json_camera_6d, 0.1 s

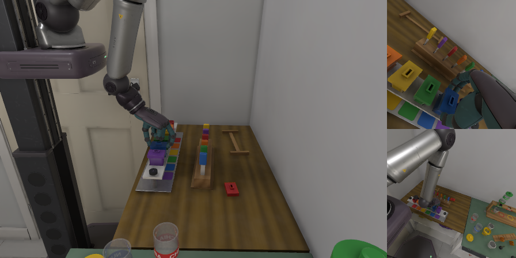R -118 47 829, 0 92 40, 100 2 -5, 48, tips 15 17 124, 23 80 125, 6 80 125, -10 42 56, -22 41 51. Camera 493, 1 -91 -42
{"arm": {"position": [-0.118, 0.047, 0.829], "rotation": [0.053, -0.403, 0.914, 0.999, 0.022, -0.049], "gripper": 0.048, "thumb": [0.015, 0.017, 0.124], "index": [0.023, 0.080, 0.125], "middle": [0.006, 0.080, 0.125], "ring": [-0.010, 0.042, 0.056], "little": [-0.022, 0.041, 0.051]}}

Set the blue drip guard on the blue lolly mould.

{"arm": {"position": [-0.118, 0.049, 0.830], "rotation": [0.054, -0.402, 0.914, 0.999, 0.023, -0.049], "gripper": 0.033, "thumb": [0.016, 0.038, 0.120], "index": [0.022, 0.068, 0.124], "middle": [0.005, 0.068, 0.123], "ring": [-0.011, 0.042, 0.057], "little": [-0.021, 0.041, 0.052]}}
